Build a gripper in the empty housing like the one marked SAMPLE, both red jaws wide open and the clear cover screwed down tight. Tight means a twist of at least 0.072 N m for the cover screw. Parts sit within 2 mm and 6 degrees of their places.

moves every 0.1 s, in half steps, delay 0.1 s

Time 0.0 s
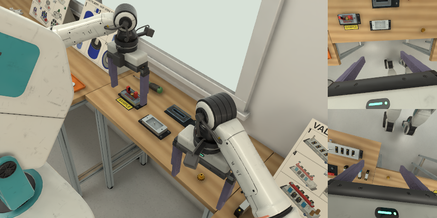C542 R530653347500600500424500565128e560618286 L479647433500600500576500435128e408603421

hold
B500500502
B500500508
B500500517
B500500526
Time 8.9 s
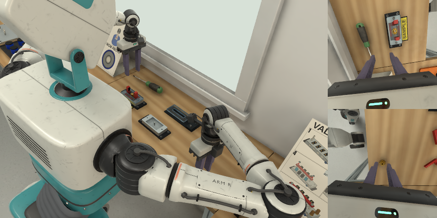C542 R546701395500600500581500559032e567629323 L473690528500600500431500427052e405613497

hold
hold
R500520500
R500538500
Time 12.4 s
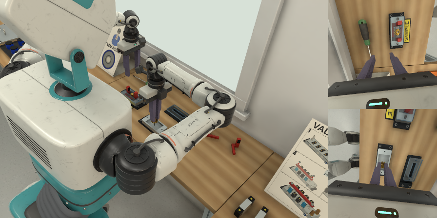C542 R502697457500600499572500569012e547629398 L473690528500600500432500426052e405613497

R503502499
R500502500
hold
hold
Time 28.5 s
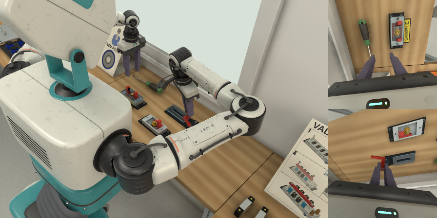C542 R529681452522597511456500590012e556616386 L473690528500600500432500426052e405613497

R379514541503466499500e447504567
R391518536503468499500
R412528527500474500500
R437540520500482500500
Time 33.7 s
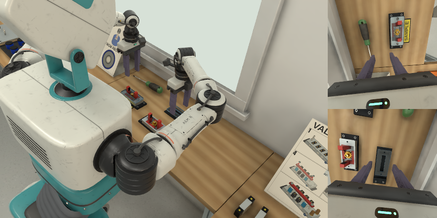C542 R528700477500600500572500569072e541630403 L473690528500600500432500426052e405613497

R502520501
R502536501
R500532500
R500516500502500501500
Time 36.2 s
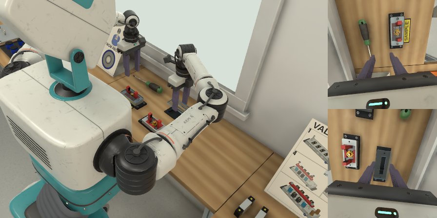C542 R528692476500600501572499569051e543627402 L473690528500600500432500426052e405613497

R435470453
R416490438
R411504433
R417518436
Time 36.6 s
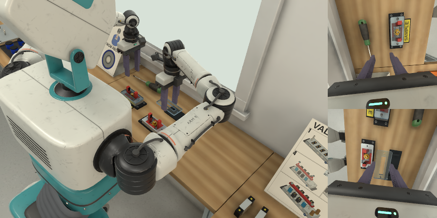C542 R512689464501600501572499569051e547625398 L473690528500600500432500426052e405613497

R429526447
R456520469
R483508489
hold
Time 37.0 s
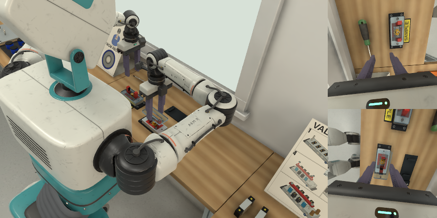C542 R502693457500600500572500569051e547627397 L473690528500600500432500426052e405613497

hold
R500502500507500492500
R500504500516500484500
R500504500521498479500
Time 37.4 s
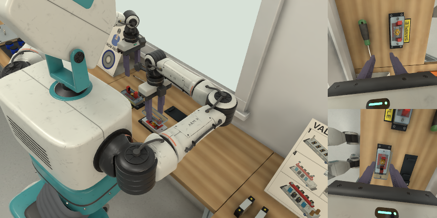C542 R502693457506600505572492569051e548626397 L473690528500600500432500426052e405613497

R499504502520498481500
R500506500510500490500
R500504500
R502504501
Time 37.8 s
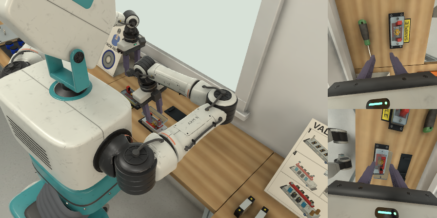C542 R502694457515598514571480568051e548625397 L473690528500600500432500426052e405613497

hold
R502502501495500504500
R500504500490500510500
R500506500481500517500
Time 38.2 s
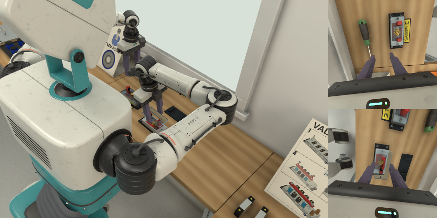C542 R502695457511599510571485569051e548626397 L473690528500600500432500426052e405613497

R500506500479500522500
R500502500485500515500
hold
hold
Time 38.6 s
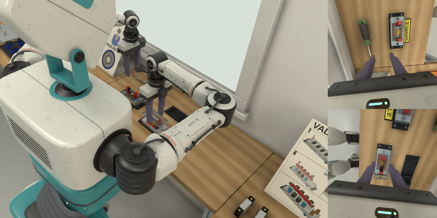C542 R502696457500600499572500569051e547629398 L473690528500600500432500426052e405613497

hold
R500514500502500501500
R500528500
R500534500
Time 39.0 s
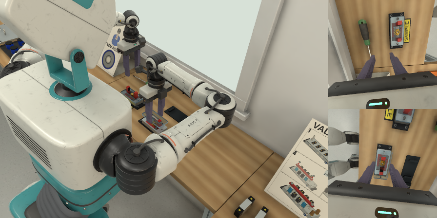C542 R502699457500600500572500569051e547630397 L473690528500600500432500426052e405613497

R499532502
R497524501
R500512500
hold
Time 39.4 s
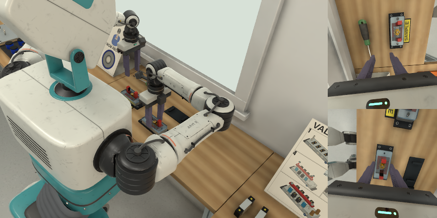C542 R502704457500600500572500569051e547633397 L473690528500600500432500426052e405613497

hold
hold
R500502500499502502515
hold
R500500500500500500500
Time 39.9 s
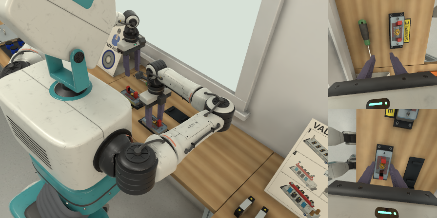C542 R502704457499600500573500569051e547633397 L473690528500600500432500426052e405613497

hold
R500500500
hold
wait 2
R500476500
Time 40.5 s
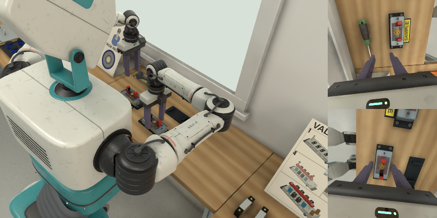C542 R502704457500600500572500569066e547633397 L473690528500600500432500426052e405613497

R500450500
R500440500
R507444499500500500460
R543458505500500500460
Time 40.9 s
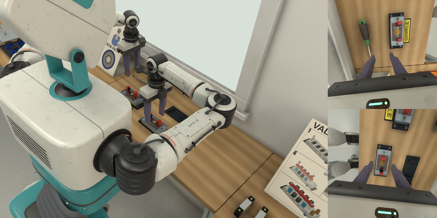C542 R502694457500600500572500569066e548627397 L473690528500600500432500426052e405613497

R585476512500500500460
R612490516
R623498517
R625504518499500497473
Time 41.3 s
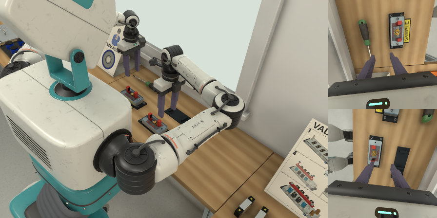C542 R521689460499600500572501569038e553626390 L473690528500600500432500426052e405613497

R620512518
R598526513
R570538509
R537550507
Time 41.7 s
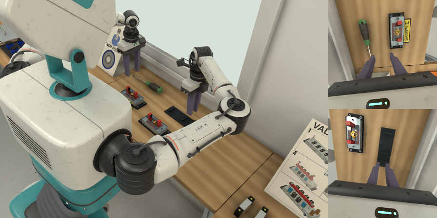C542 R544693463499600500572501569022e555628389 L473690528500600500432500426052e405613497

R512554502
R500538500
hold
hold
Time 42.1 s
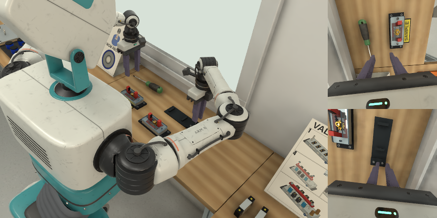C542 R547702463500600500572500569022e555631389 L473690528500600500432500426052e405613497

hold
R495504504
R491508509
R493518505
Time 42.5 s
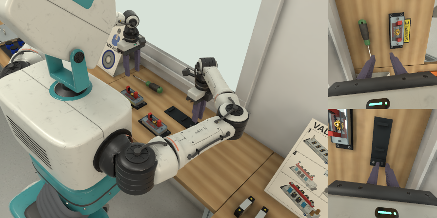C542 R547702464500600500572500569022e554632389 L473690528500600500432500426052e405613497

R497524501
R500520500
R499510502
R500504500
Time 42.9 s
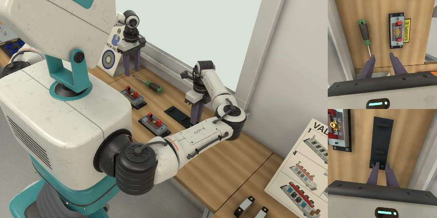C542 R546706464500600500572500569022e554634390 L473690528500600500432500426052e405613497

hold
R500500500500500500478
hold
hold
hold
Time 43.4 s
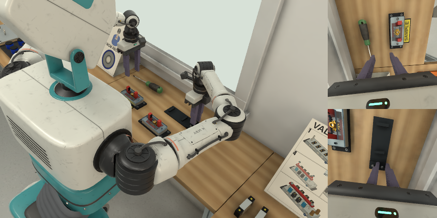C542 R546706464500600500572500569022e553634390 L473690528500600500432500426052e405613497

hold
hold
hold
hold
R500488500
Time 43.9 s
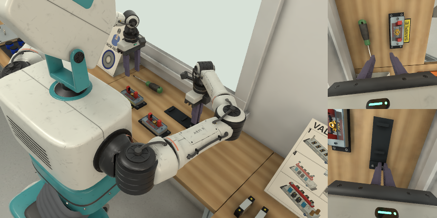C542 R546706464500600500572500569008e553634390 L473690528500600500432500426052e405613497

R500472500
R500452500
R500440500
R500434500
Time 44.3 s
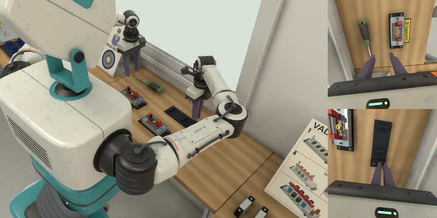C542 R546697464500600500572500569008e554629389 L473690528500600500432500426052e405613497

R494438499
R462456499
R426474502
R400488504
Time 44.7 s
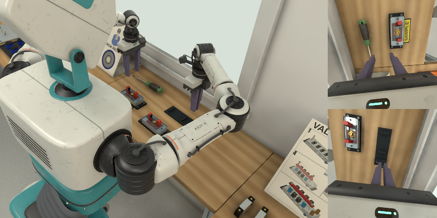C542 R538687465500600500572500569008e553624391 L473690528500600500432500426052e405613497

R386494504499502502500
R382500503
R383504504
R386510504
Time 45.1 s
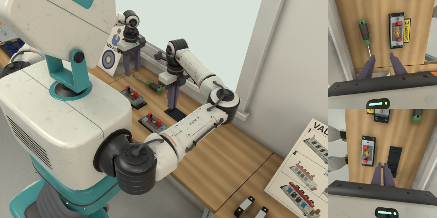C542 R513687466500600500573500568008e546624399 L473690528500600500432500426052e405613497

R393516503
R417524502
R443534500
R470546500
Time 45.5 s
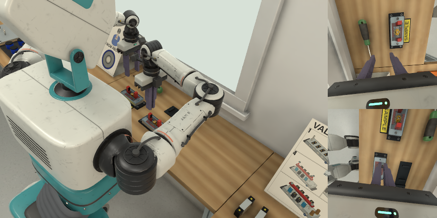C542 R494692466500600500573500568008e538627405 L473690528500600500432500426052e405613497

R490550501
R499534502
hold
hold
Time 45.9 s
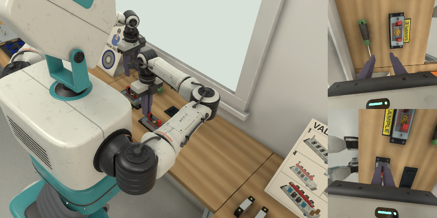C542 R493699466500600500573500568008e537631406 L473690528500600500432500426052e405613497

hold
R503500499
R503502499
hold
hold
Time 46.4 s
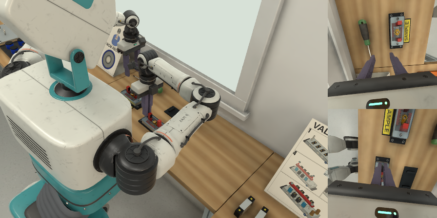C542 R493699466500600500573500568008e538631405 L473690528500600500432500426052e405613497

hold
hold
R499500502
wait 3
R500506500
R500512500
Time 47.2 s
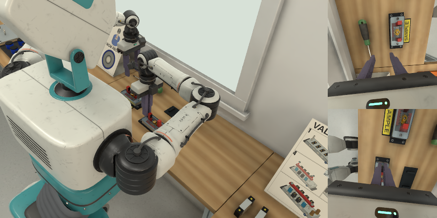C542 R493699467500600500573500568008e538631406 L473690528500600500432500426052e405613497

hold
hold
R500500500
hold
R500502500
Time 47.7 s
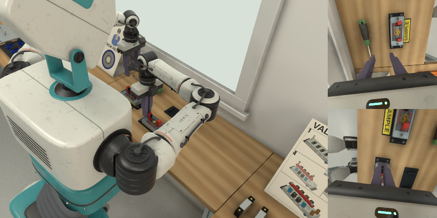C542 R493701467500600500573500568008e538631406 L473690528500600500432500426052e405613497

R500506500
R500508500
hold
R499502502
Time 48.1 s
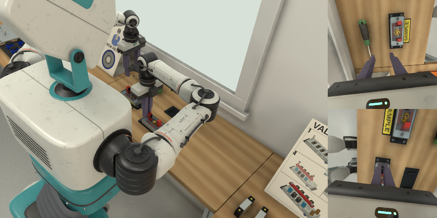C542 R493702466500600500573501568008e537632406 L473690528500600500432500426052e405613497

hold
hold
R499502502502500501512
hold
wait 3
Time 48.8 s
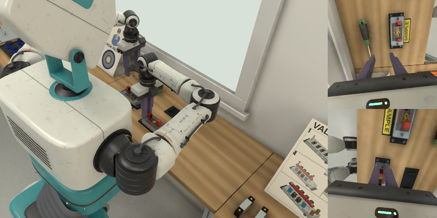C542 R493702467499600500573500568020e538632405 L473690528500600500432500426052e405613497

hold
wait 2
R500456500
R508420498500500500503
R546432491
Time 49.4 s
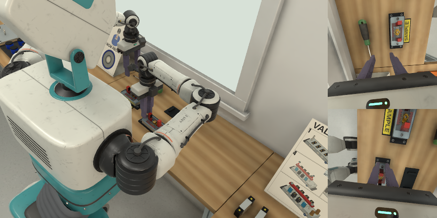C542 R493696467499600501573500568020e538628405 L473690528500600500432500426052e405613497

R588466485498498499500
R616488479
R626498478
R630506476
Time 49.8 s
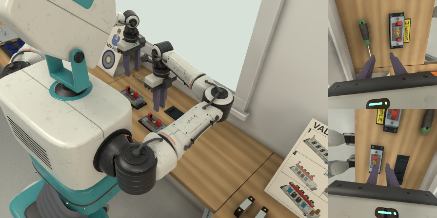C542 R513689463500600500572500569023e550625395 L473690528500600500432500426052e405613497

R627512476
R605524480
R576536487
R542550494
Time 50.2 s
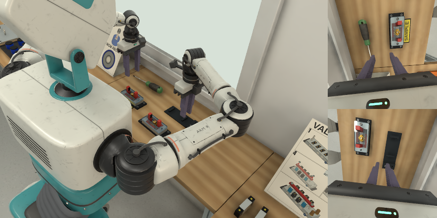C542 R538693458499600500572501569023e557628385 L473690528500600500432500426052e405613497

R517556498
R501538498
hold
R499500502
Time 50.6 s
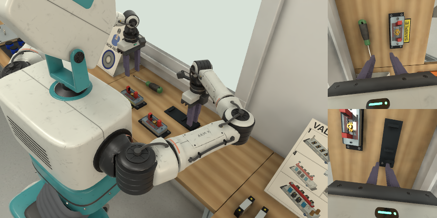C542 R541702457499600500572501569023e558632384 L473690528500600500432500426052e405613497

hold
R500502500
R501516498
R501528498501500498500
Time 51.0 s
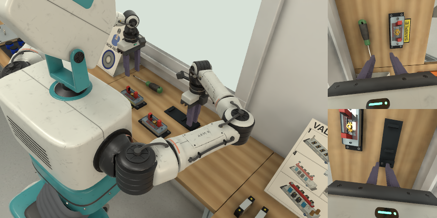C542 R541703457500600500572500569023e558632384 L473690528500600500432500426052e405613497

R501524498
R498514499
hold
hold
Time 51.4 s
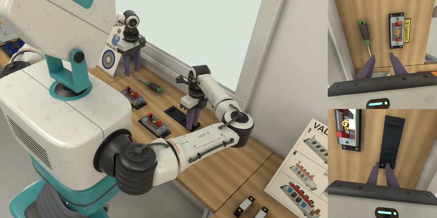C542 R541707457500600500572499569023e558634384 L473690528500600500432500426052e405613497

R500500500500500500477
hold
hold
hold
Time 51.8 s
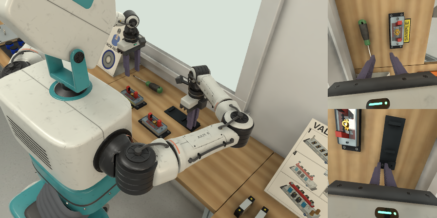C542 R541707457500600500572499569008e558634384 L473690528500600500432500426052e405613497

hold
hold
R500486500
R500470500
R500452500
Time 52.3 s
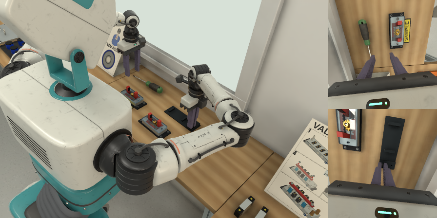C542 R541703457501600500572499569008e558632384 L473690528500600500432500426052e405613497

R500442500
R500434500
R493438496
R457454488
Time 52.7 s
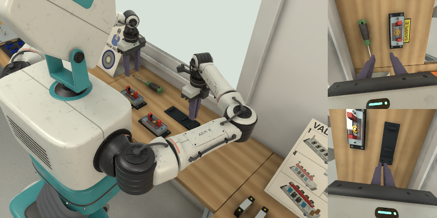C542 R541690457500600500572499569008e558626383 L473690528500600500432500426052e405613497

R417472477
R394492469
R390508467499500502500
R406526471
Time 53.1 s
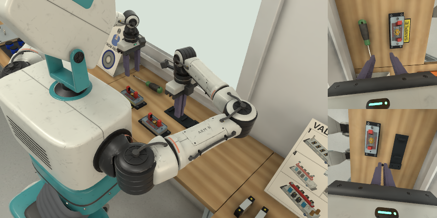C542 R520687451501600501572499569008e557625386 L473690528500600500432500426052e405613497

R432540479
R463552489
R488554498
R498536499
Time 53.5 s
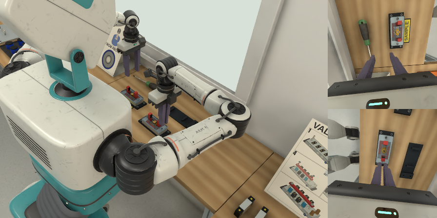C542 R510698448500600500572500569008e555630388 L473690528500600500432500426052e405613497

hold
hold
hold
R501500503
R501502503
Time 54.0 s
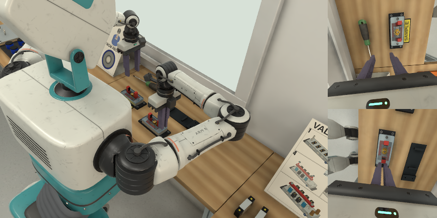C542 R510699448500600500572500569008e555631388 L473690528500600500432500426052e405613497

hold
hold
hold
R498500499
Re499494502
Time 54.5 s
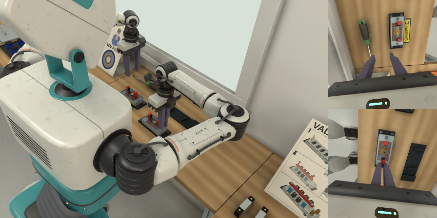C542 R510699448500600500572500569008e555631388 L473690528500600500432500426052e405613497

hold
hold
R501502498
hold
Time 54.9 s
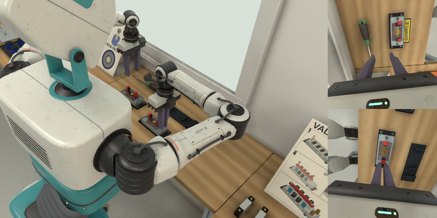C542 R510699448500600500572500569008e555631388 L473690528500600500432500426052e405613497

R500502500
R500506500
R500510500
R500508500
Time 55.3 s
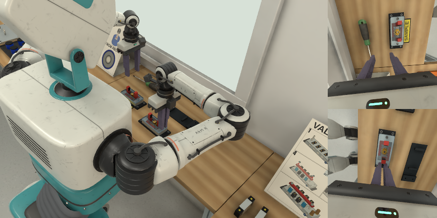C542 R510701448500600500572500569008e555631388 L473690528500600500432500426052e405613497

hold
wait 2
R500504500
R500508500
hold
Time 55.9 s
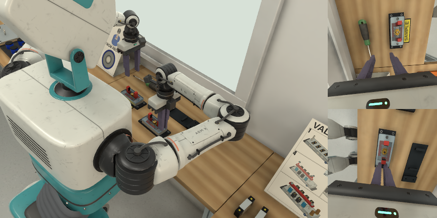C542 R510702448500600500572500569008e555632388 L473690528500600500432500426052e405613497

hold
R500502500499500502512
hold
R500502500500500500500
